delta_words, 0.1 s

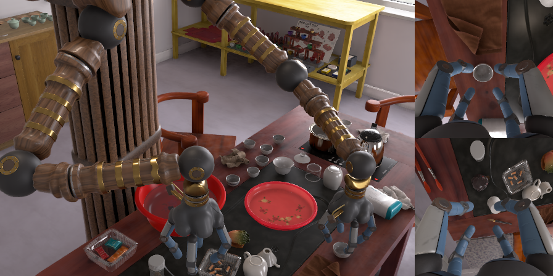R -16 880 864, 0 100 0, 99 0 -13, 71, tips 0 -46 179, 45 0 179, 0 45 179, -45 0 179. L 449 1036 1096, 0 100 0, -100 0 3, 72, tips 0 46 179, 46 0 179, 0 -46 179, -46 0 179. Base. Camera 1108, 1 52 85, 100 -2 0

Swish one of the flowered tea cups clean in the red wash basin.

R near 1 open 1t500500500i500500500m500500500r500500500 L right 2 down 14 near 4 tipaway 0 close 2t500499500i499500500m500501501r501500500 B500500500
